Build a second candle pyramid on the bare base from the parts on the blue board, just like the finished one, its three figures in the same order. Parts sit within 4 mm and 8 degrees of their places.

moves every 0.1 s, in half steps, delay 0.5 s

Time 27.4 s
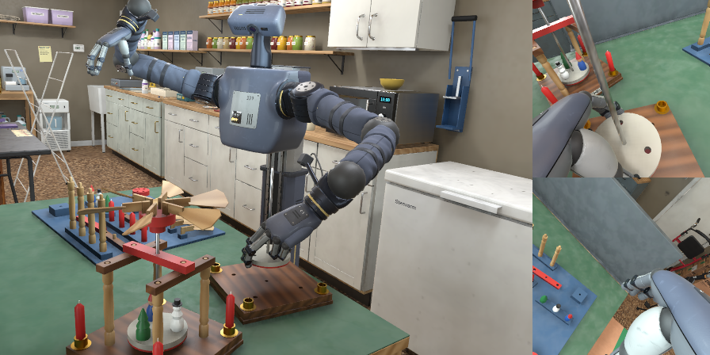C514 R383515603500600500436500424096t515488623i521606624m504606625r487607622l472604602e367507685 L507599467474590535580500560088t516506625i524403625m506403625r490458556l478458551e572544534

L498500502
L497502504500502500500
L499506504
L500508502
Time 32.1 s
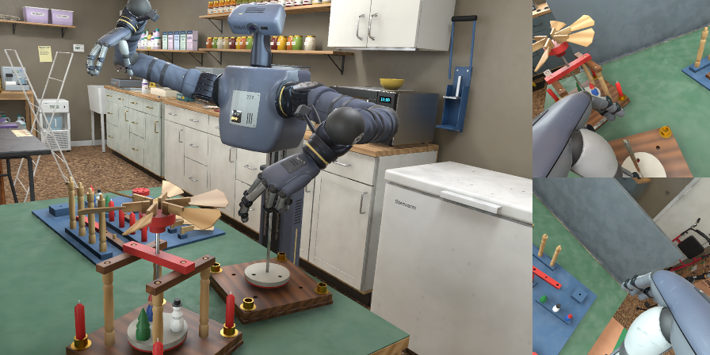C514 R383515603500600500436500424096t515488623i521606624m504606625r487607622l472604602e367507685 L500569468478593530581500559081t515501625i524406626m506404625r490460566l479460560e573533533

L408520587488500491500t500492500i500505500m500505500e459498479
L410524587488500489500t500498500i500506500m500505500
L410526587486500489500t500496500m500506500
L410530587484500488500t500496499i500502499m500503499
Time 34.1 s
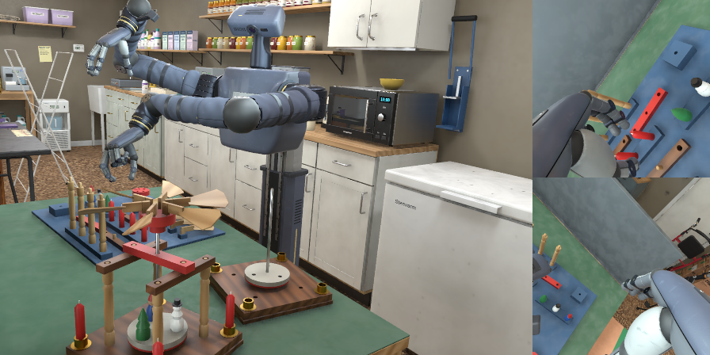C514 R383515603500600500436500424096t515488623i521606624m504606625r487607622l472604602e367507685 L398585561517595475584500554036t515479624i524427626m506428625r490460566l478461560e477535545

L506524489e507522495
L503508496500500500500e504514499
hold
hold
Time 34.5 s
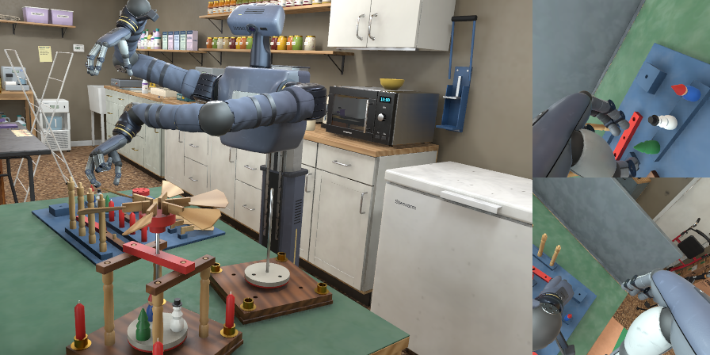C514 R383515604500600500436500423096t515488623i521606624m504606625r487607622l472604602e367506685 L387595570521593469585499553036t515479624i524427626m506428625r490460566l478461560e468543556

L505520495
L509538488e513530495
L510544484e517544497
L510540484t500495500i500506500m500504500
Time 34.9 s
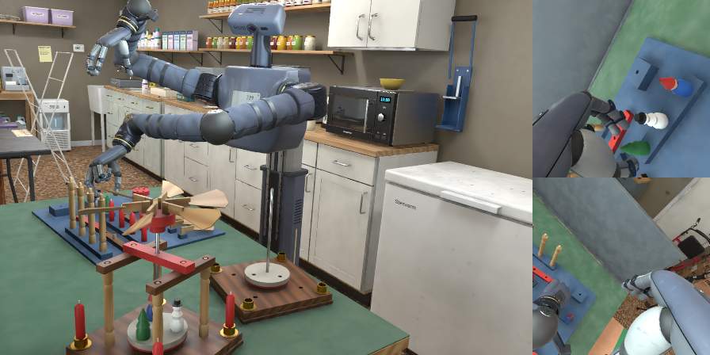C514 R383515603500600500436500424096t515488623i521606624m504606625r487607622l472604602e367507685 L387599568520593468585500553036t515479624i524427626m506428625r490460566l478461560e469546556

L506524491m500505500
Lt500495500i500507500m500505500
Lt500495500i500507500m500505500
Lt500496500i500506500m500505500
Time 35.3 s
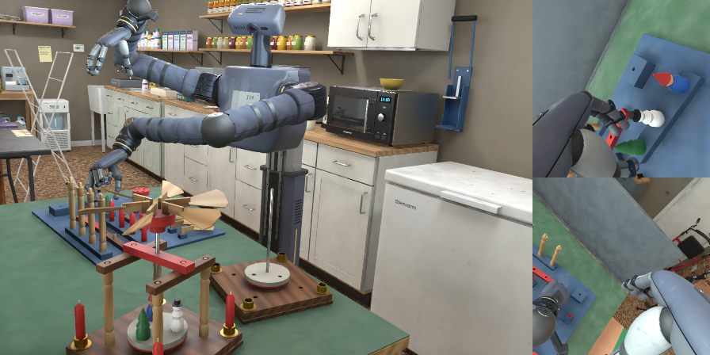C514 R383515603500600500436500424096t515488623i521606624m504606625r487607622l472604602e367507685 L388605567520593468585500553036t515479624i524427626m506428625r490460566l478461560e471552555

Lt500496500i500507500m500505500
Lt500496500i500507499m500505500
Lt500501500i500503499m500505500
Lm500505500
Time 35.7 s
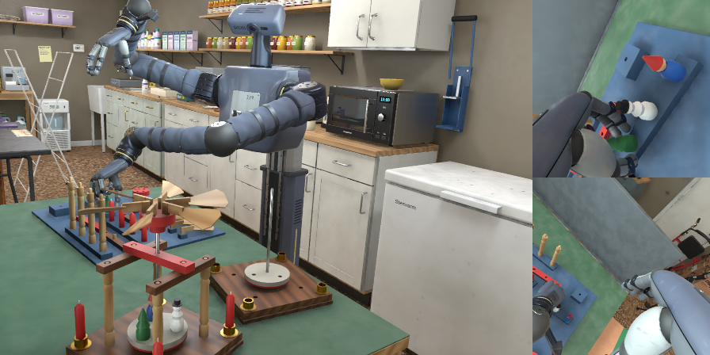C514 R383515603500600500436500424096t515488623i521606624m504606625r487607622l472604602e367507685 L389609565520593468585500553025t515474624i524434626m506433625r490460566l478461560e472554555

Lm500506500
Lt500493499i499505499m500501499
Lt501488497i499507498m500501498r500500498l501499498
L502500502t501484496i499509498m499503497r500500497l501499497
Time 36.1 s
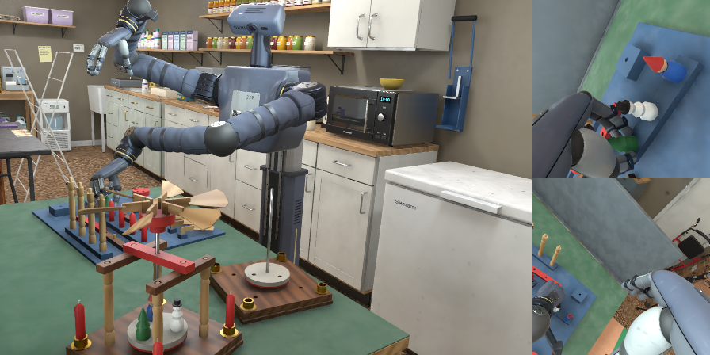C514 R383515603500600500436500424096t515488623i521606624m504606625r487607622l472604602e367507685 L389609565520593468585500553017t515471625i524439626m506439625r490460566l478461560e472553555

L502488502t501487496m499505497
L502474500t501489497r500500497l501500497
L508452493500498500500i497512496m500505498r500500497
L518434481500496500500t501492498i497510497m500504499l500500498
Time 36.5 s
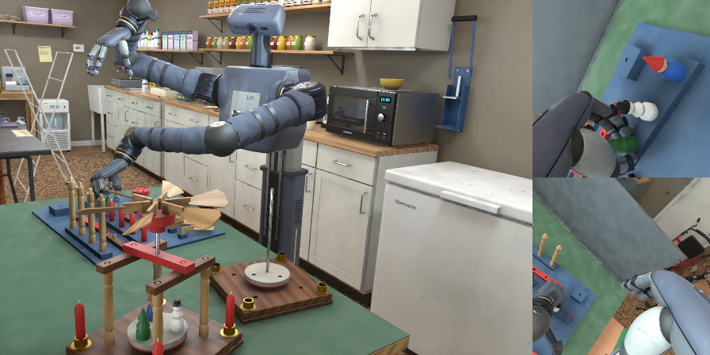C514 R383515603500600500436500424096t515488623i521606624m504606625r487607622l472604602e367507685 L389609565520593468585500553016t515472625i524439626m507441626r490460566l478461560e472554555

L542428458500490500500t501493498i498508497m500502499r500500497l500500498
L565432434500486500500l500500498e549468441
L580444419500482500500t502490498i498508497m500502499r500499497l500499498e565470434
L588456412500480500500t502488497i498508497l500499498e572480439
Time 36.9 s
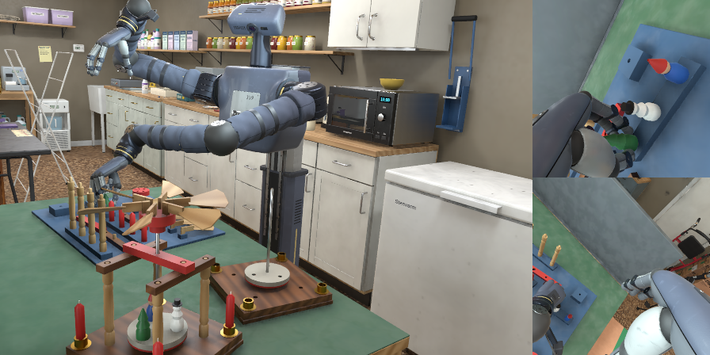C514 R383515603500600500436500424096t515488623i521606624m504606625r487607622l472604602e367507685 L390605565520593468585500553013t514468624i525439626m506442624r490460562l479461556e472551554

L590468411498478498500i498509497m500503499r500499498e577482445
L593476409498478498500r500499498l500499499
L595486409500478498500t503489497l500499499
L595490407500478498500r499499499
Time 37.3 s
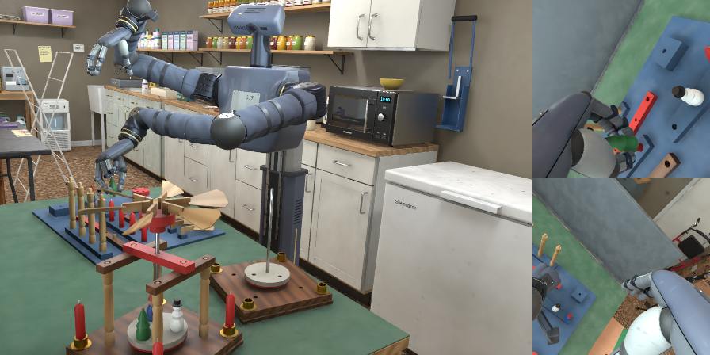C514 R383515603500600500436500424096t515488623i521606624m504606625r487607622l472604602e367507685 L400590554522593470580501560014t514470624i525440626m506442624r490460559l479460553e482545541

L593492407498478500500t503490498m500502500r499498499e588490469
L591492407498478500500t502492498i498508498m501501500e587486475
L589488406500478498500r500499500e581488482
L588486404500478498500e578488488
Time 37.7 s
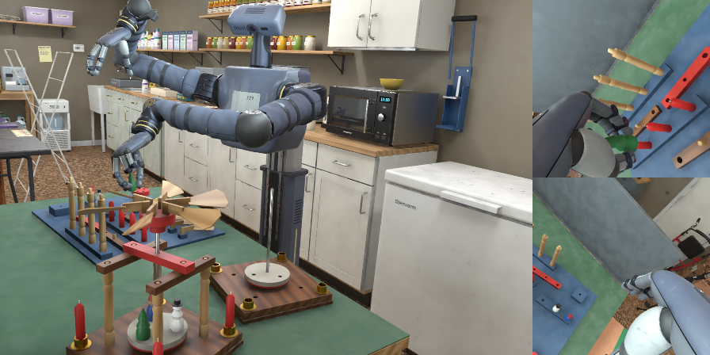C514 R383515603500600500436500424096t515488623i521606624m504606625r487607622l472604602e367507685 L420583534527593473570501572013t514469624i525439626m506442624r490459557l478459552e501542530

L586484402498480500500e579486492
L588484402498480500500t502490498m500502499e572488497
L589488404498478500500t502492498e567488500
L591496407498476500500t502490497
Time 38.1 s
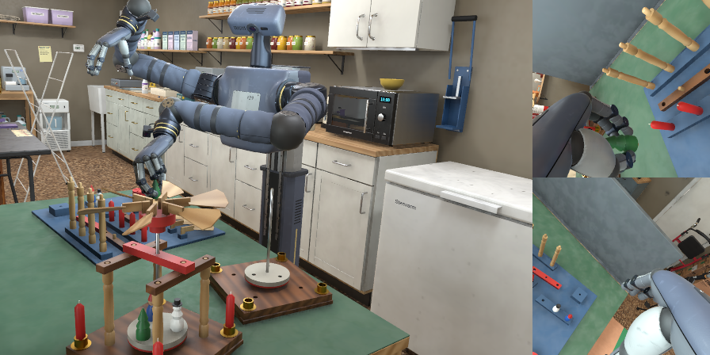C514 R383515603500600500436500424096t515488623i521606624m504606625r487607622l472604602e367507685 L441582514531592478557501582014t515470624i525439626m506442625r490457556l478458551e521540524

L594508413500476498500t502489497i498509497
L596522420500474498500t502490497
L601540429498472500500t502490497
L598554441498474500500t502488497i498510497m500503499e549512512
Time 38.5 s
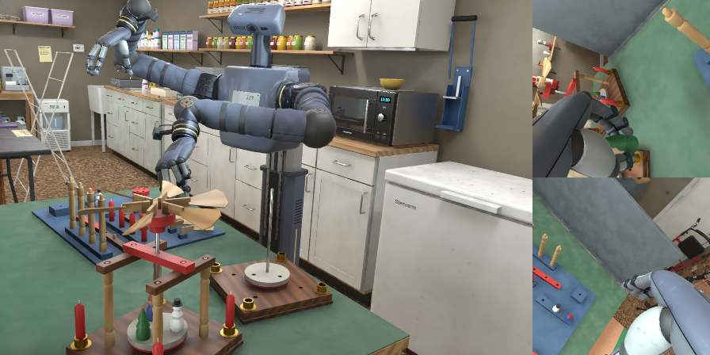C514 R383515603500600500436500424096t515488623i521606624m504606625r487607622l472604602e367507685 L461578492535592483542501591014t515470624i525439626m506442625r490457556l478458551e537537523

L585562456498476500500t502490498i498509497m500502499e533510509
L565562471498480500500t502491498
L538552483498488500500t502490498
L513538495t502491498i498508497m500501500
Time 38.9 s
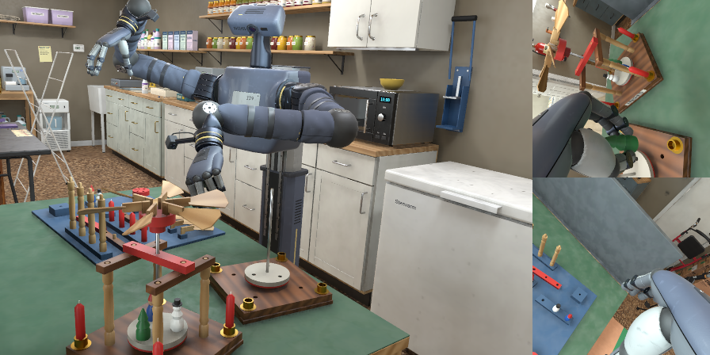C514 R383515603500600500436500424096t515488623i521606624m504606625r487607622l472604602e367507685 L482581473538592490524501597014t515470624i525439626m506442625r490457556l478458551e549539525

L502522500
hold
hold
hold
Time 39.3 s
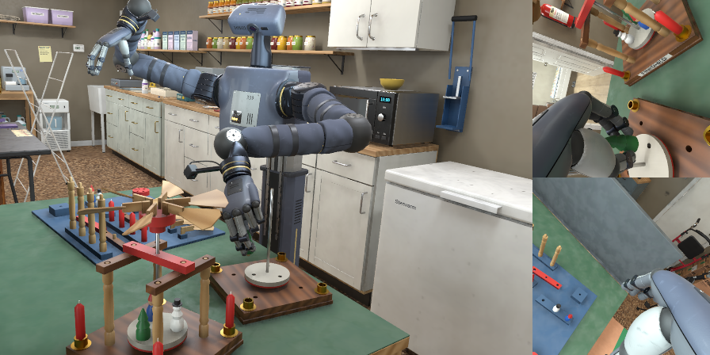C514 R383515603500600500436500424096t515488623i521606624m504606625r487607622l472604602e367507685 L499595465540592496507501600014t515470624i525440626m506442625r490457556l478458551e555542527

hold
hold
L498498500
hold
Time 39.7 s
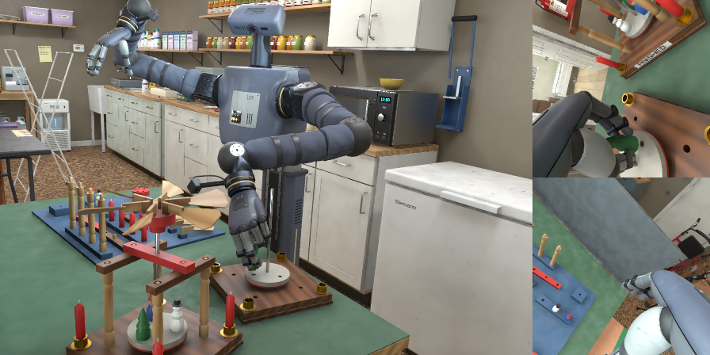C514 R383515603500600500436500424096t515488623i521606624m504606625r487607622l472604602e367507685 L500599464540592496507502600014t515470625i525440626m506442625r490457556l478458551e554543527

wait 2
L500500502495500497500
L501498504487500495500
L501498504485500495500
L500498502485500495500
hold
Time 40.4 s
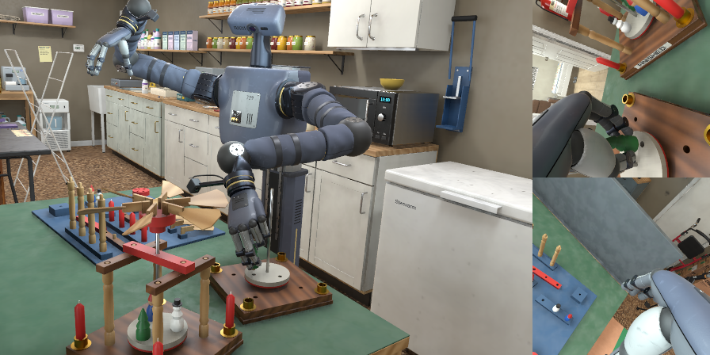C514 R383515603500600500436500424096t515488623i521606624m504606625r487607622l472604602e367507685 L499598464540592496507502600014t515470625i525440626m506442625r490457556l478458551e554543527

hold
hold
L500500500498500500500
hold
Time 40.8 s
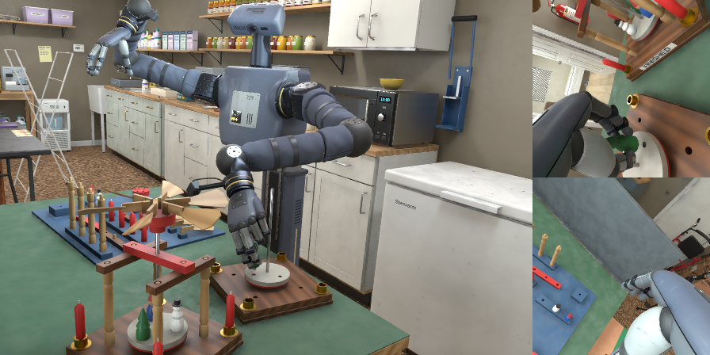C514 R383515603500600500436500424096t515488623i521606624m504606625r487607622l472604602e367507685 L500598465543589486507512599014t515470625i525440626m506442625r490457556l478458551e554544527

L500504502
L500508502t503491498
L500512500
L502512500
L502510500
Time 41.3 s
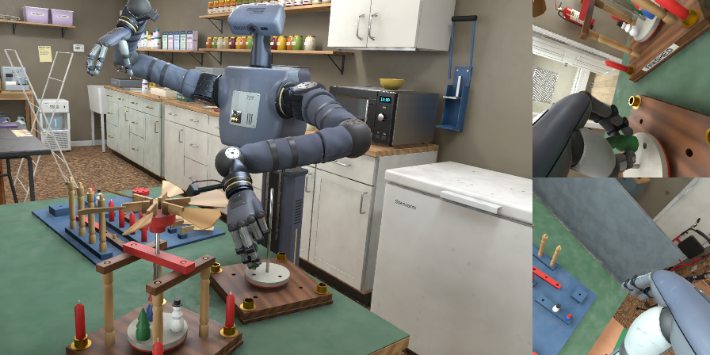C514 R383515603500600500436500424096t515488623i521606624m504606625r487607622l472604602e367507685 L499598464544589484507514599014t515470625i525440626m506442625r490457556l478458551e554544527

L500510500
L500510500
L500510500
L500508500
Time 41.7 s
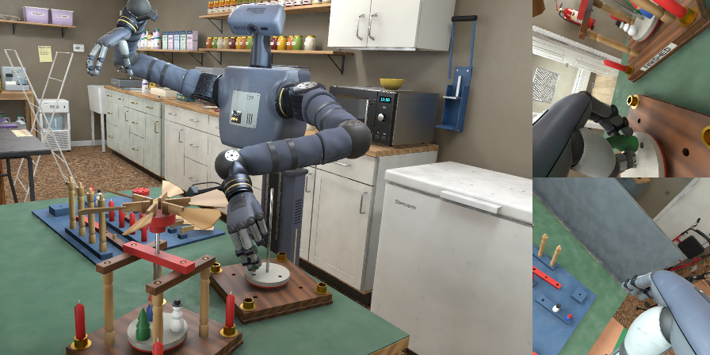C514 R383515603500600500436500424096t515488623i521606624m504606625r487607622l472604602e367507685 L499600465544589484507514599014t515470625i525439626m506442625r490457556l478458551e554545527

hold
hold
hold
hold
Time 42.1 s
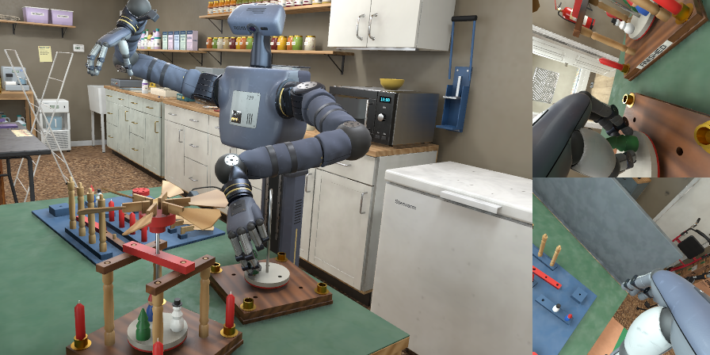C514 R383515603500600500436500424096t515488623i521606624m504606625r487607622l472604602e367507685 L500602465544589484507514599014t515470625i525439626m506442625r490457556l478458551e554546527

hold
L502500498
hold
hold
L502502500
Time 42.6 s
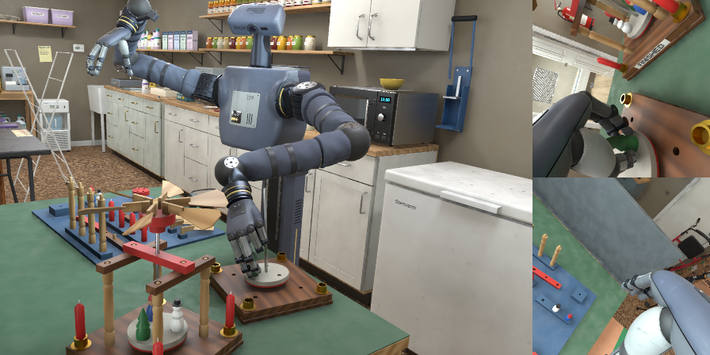C514 R383515603500600500436500424096t515488623i521606624m504606625r487607622l472604602e367507685 L499603465544589484507514599014t515470625i525439626m506442625r490457556l478458551e554546527

hold
Lt501493498i498506498m500501500
Lt500498500i499502500m500501500
Lt500501500i500499500m500499500
Lt500503500i500498500m500498500
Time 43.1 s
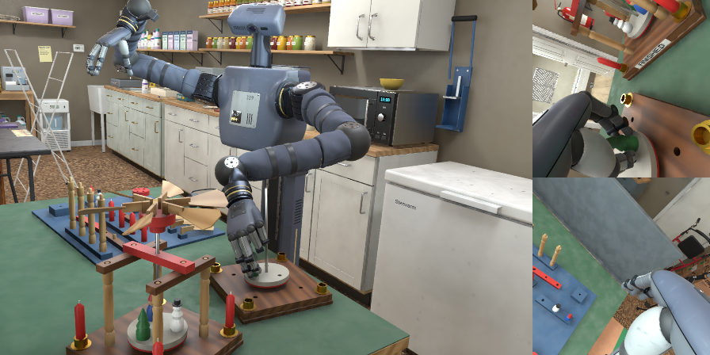C514 R383515603500600500436500424096t515488623i521606624m504606625r487607622l472604602e367507685 L500603465544589484507514599014t515470625i525439626m506442625r490457556l478458551e554546527

Lt500504500i500497500m500496500
Lt500505500i500496500m500495500
Lt500509500i500492499m500490500r500501502l501502502
Lt500509500i499494499r500502506l501502506
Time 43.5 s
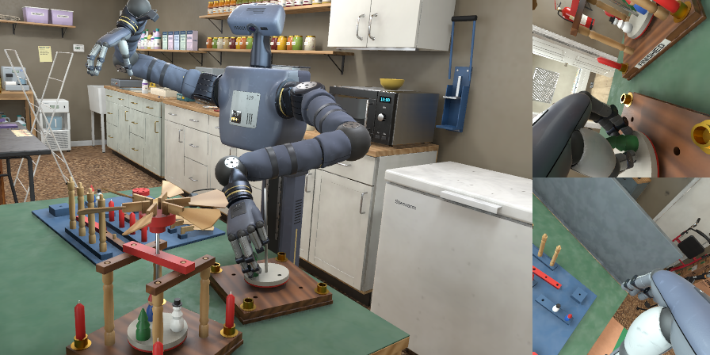C514 R383515603500600500436500424096t515488623i521606624m504606625r487607622l472604602e367507685 L500603465543589484507514599015t515470625i524438626m506442625r490457556l478458551e554546527

Lt500508500r500501504l500501504
Lt501506500r500501503l500501503
L500498500m500499500r500500502l500500502
L491484502
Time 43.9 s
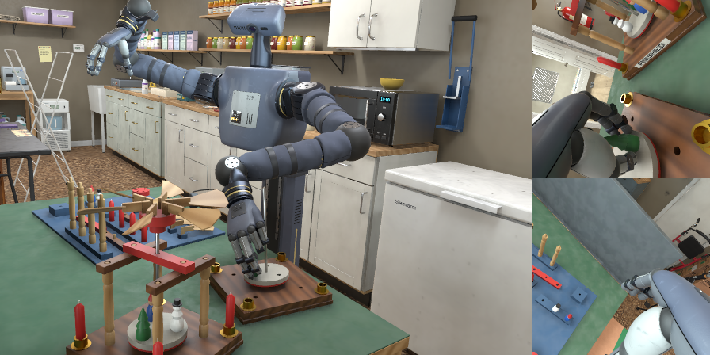C514 R383515603500600500436500424096t515488623i521606624m504606625r487607622l472604602e367507685 L500603465544589484507514599022t515473624i525434626m506437625r490457556l478458551e554546527

L482466507r500500502
L476452509t500496500r500500502l500500502
L471446512t500497500i500501500m500501500r500501503e485480493
L459440522500502502500t500493499i500503499m500503499r500501501l501500501e481478492
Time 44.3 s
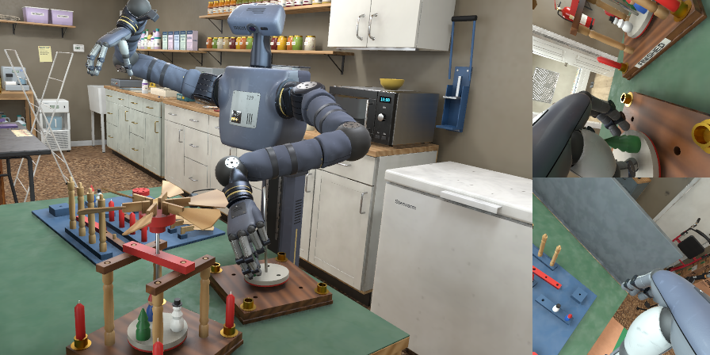C514 R383515603500600500436500424096t515488623i521606624m504606625r487607622l472604602e367507685 L500603465544589485507514599035t514480624i524429625m506430625r490459561l478461556e554546527

L446440536501506504500t500498500i500501500m500500499r500501502l501500501e473478490
L427450554503512507500i500499500m500498500r500500501
L416460570504516511500i500497501
L410470579505518513500i500498500
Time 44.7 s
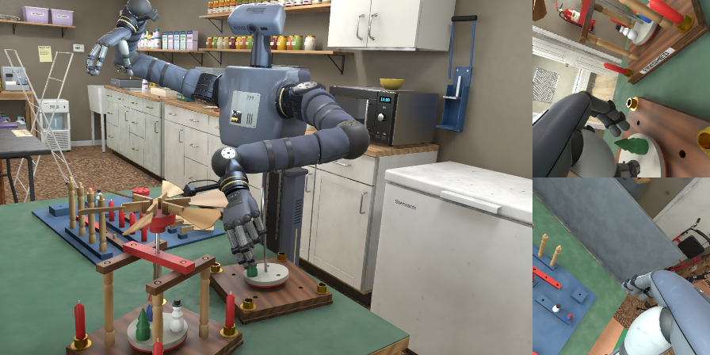C514 R383515603500600500436500424096t515488623i521606624m504606625r487607622l472604602e367507685 L496595466543589484507514599036t515481624i524429625m507430625r490459564l478461558e552543526

L409480581507518516500i500498500m500499500
L411488584509518516500i500499500e458500495
L413494584509520516500
L413496584509520516500
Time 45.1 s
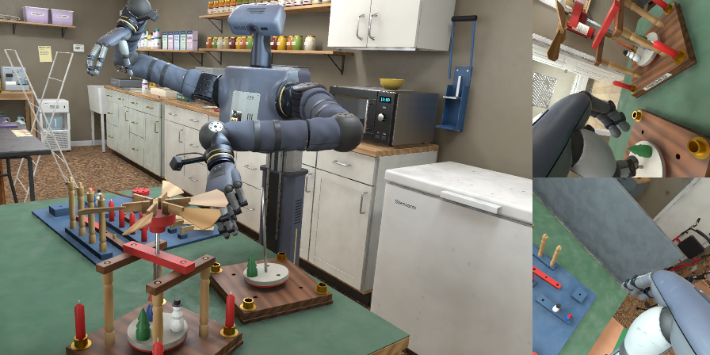C514 R383515603500600500436500424096t515488623i521606624m504606625r487607622l472604602e367507685 L482583476538591482513514598033t515478624i524430625m507430625r490460566l479461559e545540524

L413500584511520517500
L413502586511520517500
L413502586511522517500e443512507
L413500584513522517500e443508509
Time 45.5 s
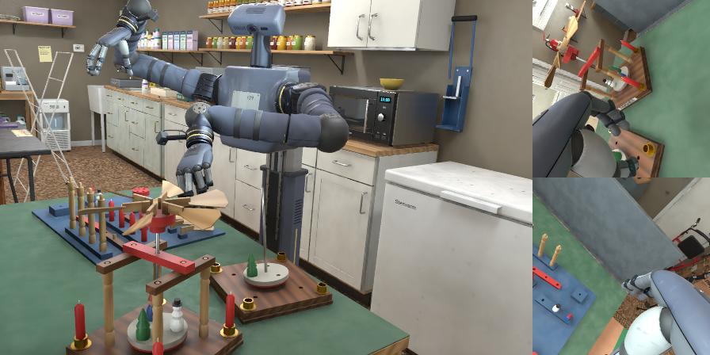C514 R383515603500600500436500424096t515488623i521606624m504606625r487607622l472604602e367507685 L462579494525595483526511596035t515478624i524428625m507428625r490460566l479461559e536541523

L413498584513520517500e443510510
L415500584513520517500e437514516
L415502584513520515500e437516519
L413504584514520513500e436518523
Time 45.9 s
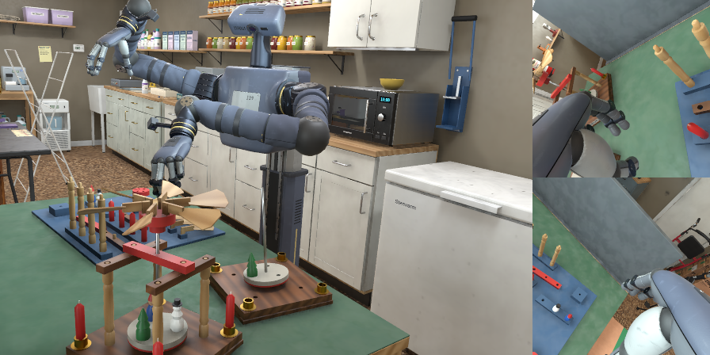C514 R383515603500600500436500424096t515488623i521606624m504606625r487607622l472604602e367507685 L441580513510599487539508592035t515478624i524428626m507428625r490460566l479461559e523544524

L413508586514520513500e435518527
L415514584514520513500e436520532
L415520584512520513500e440522534
L415528582512518513500e438524540
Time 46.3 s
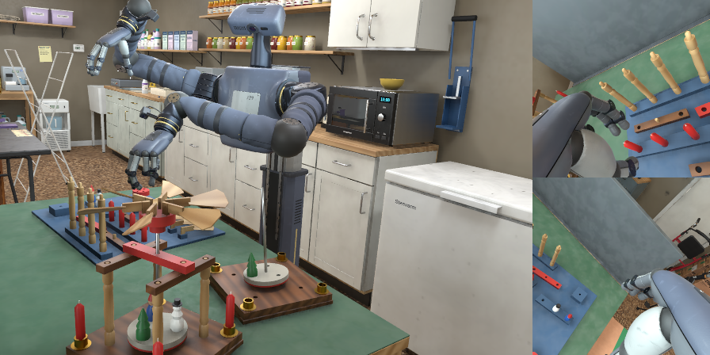C514 R383515603500600500436500424096t515488623i521606624m504606625r487607622l472604602e367507685 L422580533497600496553505585035t515478624i524428626m507428625r490460566l479461559e510547528

L420536579512516511500e444526543
L430550569511514508500
L445560556507510506500
L468556534
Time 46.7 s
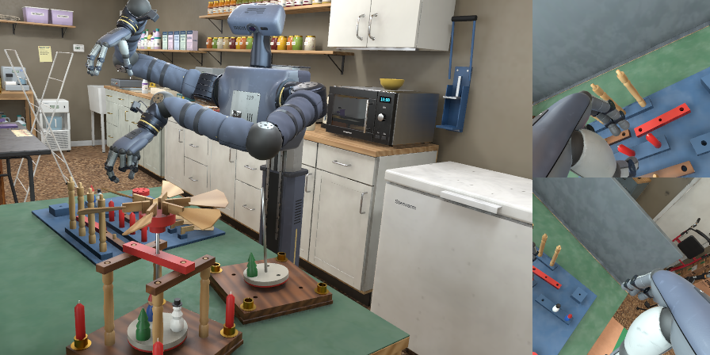C514 R383515603500600500436500424096t515488623i521606624m504606625r487607622l472604602e367507685 L402582552488599508565502576035t515478624i524428626m507428625r490460566l479461559e495551535

L485542513502502502500
L495524503
hold
hold
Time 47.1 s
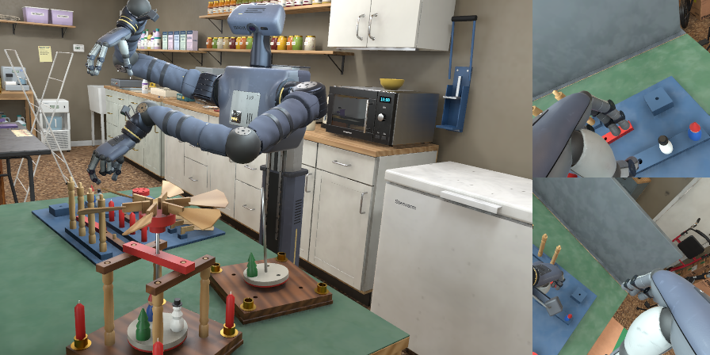C514 R383515603500600500436500424096t515488623i521606624m504606625r487607622l472604602e367507685 L385591569484597518573500568035t515478624i524428626m507428625r490460566l479461559e484558545

hold
L497520504
L494540507
L492546509
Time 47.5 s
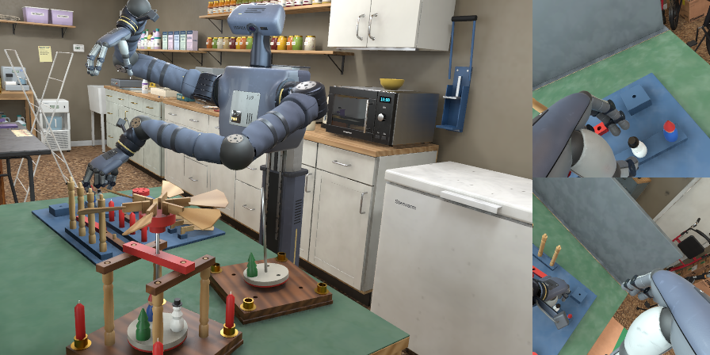C514 R383515603500600500436500424096t515488623i521606624m504606625r487607622l472604602e367507685 L382599573483597519574500567035t515478624i524428626m507428625r490460566l479461559e483561547

L492542509t500496500i500505500m500504500e496512511
L496524507t500495500
L500506502i500506500m500504500
Lt500496500i500506500m500505500
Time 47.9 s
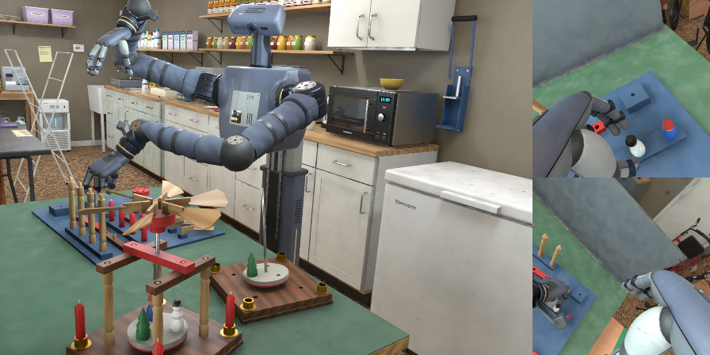C514 R383515603500600500436500424096t515488623i521606624m504606625r487607622l472604602e367507685 L381603574483597519574500567035t515478624i524428626m507428625r490460566l479461559e483563549

Lt500496500i500506500
Li500506500m500505500
Lt500496500i500506500m500505500
Lt500496500i500506500m499500500
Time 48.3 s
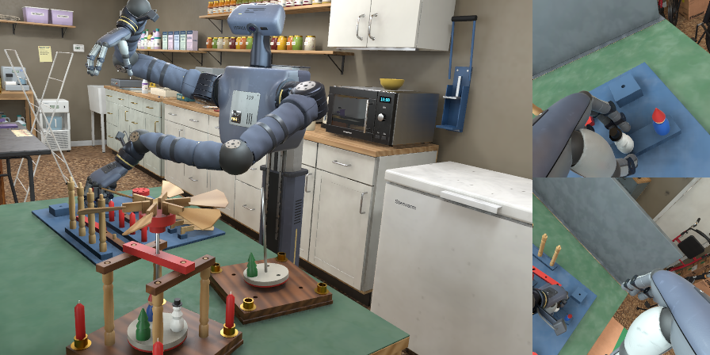C514 R383515603500600500436500424096t515488623i521606624m504606625r487607622l472604602e367507685 L380609575483597519574500567027t515474624i524433626m507432625r490460566l479461559e482564550

Lt500498499i500502499m500501499
Lt500494498i499503498m500503498r500500498l500500499
Lt501491497i499504498m500505498r500500497l500500497
Lt501493499i499503499m500504499
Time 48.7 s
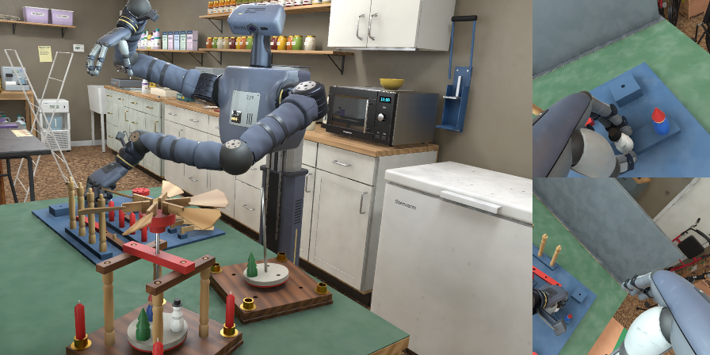C514 R383515603500600500436500424096t515488623i521606624m504606625r487607622l472604602e367507685 L380609575483597519574500567018t515471624i524439626m507436626r490460566l479461559e482565550

L500498500t501494499i499504499r500500497
L500488500m500504499r500500497l501499498
L502474498l501499498
L507454497t501493498r500500497l501499498
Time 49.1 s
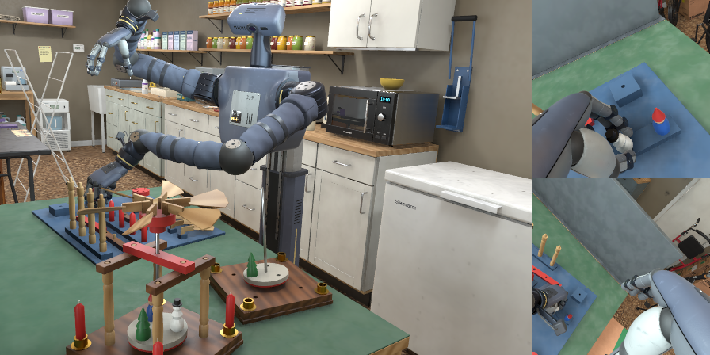C514 R383515603500600500436500424096t515488623i521606624m504606625r487607622l472604602e367507685 L380609575483597519574500567016t515469624i524440625m506436625r490460565l479461558e482564550

L518438492i499505499l500500498
L545430481500498500500r500499497l500500498
L574430468t501492498i499505498m500504498l500500498e552474448
L595442458500498498500t501491497i499506498m499505498r500499498l500499498e572476441
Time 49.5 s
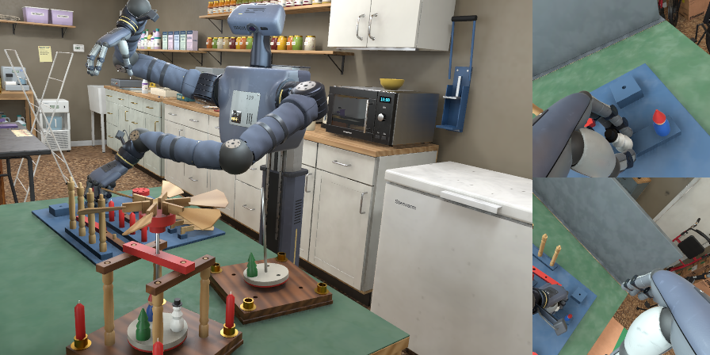C514 R383515603500600500436500424096t515488623i521606624m504606625r487607622l472604602e367507685 L380606575483597519574500567015t515469624i524440625m507437625r490460561l479460555e482563550

L606452453500496498500t501490497e583480444
L610462454499496496500r499499499e592486450
L612470452499496496500l500499499e599488457
L614476452e608484463
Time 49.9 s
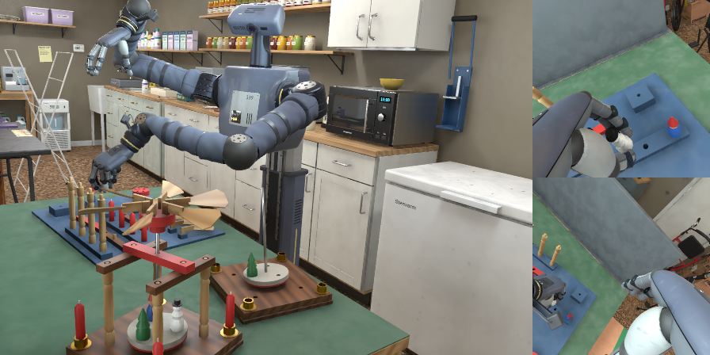C514 R383515603500600500436500424096t515488623i521606624m504606625r487607622l472604602e367507685 L390592571482597519574500568015t515469624i524441626m507437625r490459558l479460553e489558542

L616480453501498496500r500499499e614484471
L617486451501496496500e621484480
L617490451501496496500e629480490
L615490448501496496500e633474501
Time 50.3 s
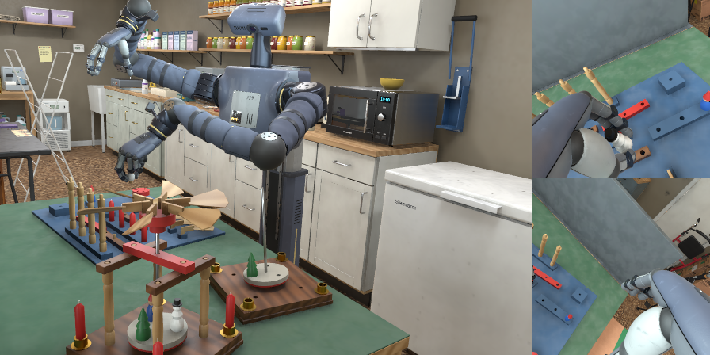C514 R383515603500600500436500424096t515488623i521606624m504606625r487607622l472604602e367507685 L413583560483597517571500570014t515468624i524441625m506438625r490458557l478459552e509555530

L613490446501496496500e636468512
L612490444499496496500e638464525
L610488441498496498500e637454539
L609486439500496498500
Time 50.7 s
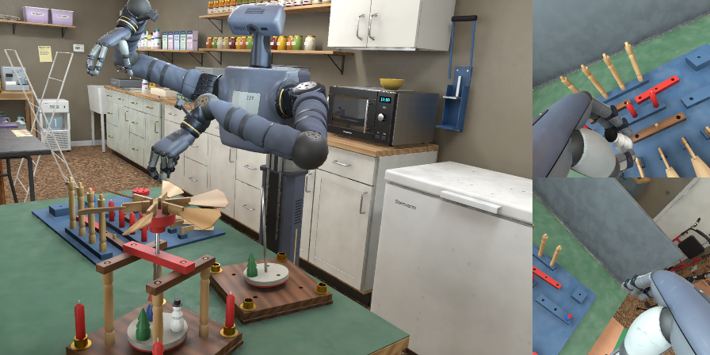C514 R383515603500600500436500424096t515488623i521606624m504606625r487607622l472604602e367507685 L439579549484597517569499572014t515468624i524441625m506438625r490458556l478458551e536551526

L607484437500494498500
L604480434500494498500
L602480431500496498500
L603482430500496498500
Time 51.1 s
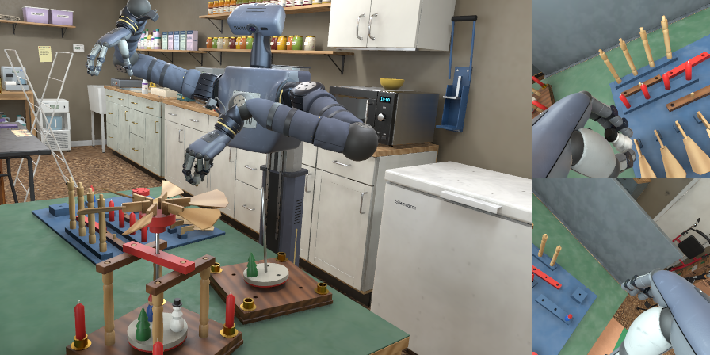C514 R383515603500600500436500424096t515488623i521606624m504606625r487607622l472604602e367507685 L464577536485598515567499574014t515468624i524441625m506438625r490458556l478458551e566543531

L601482427500496498500
L600484425
L596486422498498498500
L593492417
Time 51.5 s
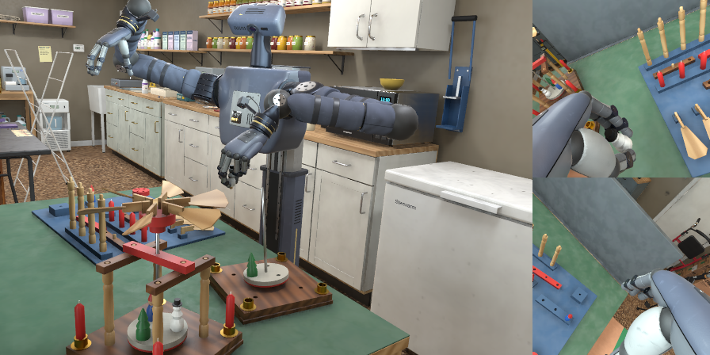C514 R383515603500600500436500424096t515488623i521606624m504606625r487607622l472604602e367507685 L487573522486598515564497577014t515468624i524441625m506438625r490458556l478458551e590531546

L585498414498500498500
L572508409499504496500
L552522409499508496500
L518544412498510498500
